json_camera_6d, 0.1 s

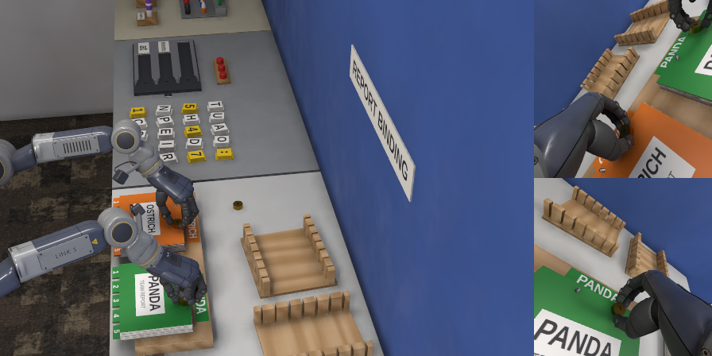R -176 250 1720, 0 81 59, 100 -4 4, 17, tips 14 31 124, 24 64 125, 6 63 125, -10 41 57, -22 41 52. L -213 102 1931, 0 81 58, -96 -17 24, 16, tips 16 -32 123, 23 -63 125, 5 -63 125, -10 -41 57, -22 -41 52. Base. Camera 2135, 0 -81 -58
{"right": {"position": [-0.176, 0.250, 1.720], "rotation": [-0.054, -0.584, 0.810, 0.999, -0.035, 0.041], "gripper": 0.017, "thumb": [0.014, 0.031, 0.124], "index": [0.024, 0.064, 0.125], "middle": [0.006, 0.063, 0.125], "ring": [-0.010, 0.041, 0.057], "little": [-0.022, 0.041, 0.052]}, "left": {"position": [-0.213, 0.102, 1.931], "rotation": [-0.293, 0.559, -0.776, -0.956, -0.170, 0.238], "gripper": 0.016, "thumb": [0.016, -0.032, 0.123], "index": [0.023, -0.063, 0.125], "middle": [0.005, -0.063, 0.125], "ring": [-0.010, -0.041, 0.057], "little": [-0.022, -0.041, 0.052]}, "base": [0.000, 0.000, 0.000]}

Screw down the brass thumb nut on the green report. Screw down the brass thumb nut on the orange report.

{"right": {"position": [-0.176, 0.249, 1.721], "rotation": [0.340, -0.543, 0.767, 0.940, 0.191, -0.282], "gripper": 0.002, "thumb": [0.017, 0.044, 0.120], "index": [0.023, 0.060, 0.124], "middle": [0.006, 0.057, 0.122], "ring": [-0.011, 0.043, 0.056], "little": [-0.021, 0.041, 0.052]}, "left": {"position": [-0.212, 0.100, 1.931], "rotation": [-0.643, 0.443, -0.625, -0.766, -0.368, 0.527], "gripper": 0.001, "thumb": [0.013, -0.049, 0.117], "index": [0.022, -0.055, 0.122], "middle": [0.006, -0.054, 0.121], "ring": [-0.011, -0.042, 0.056], "little": [-0.021, -0.041, 0.051]}, "base": [0.000, 0.000, 0.000]}
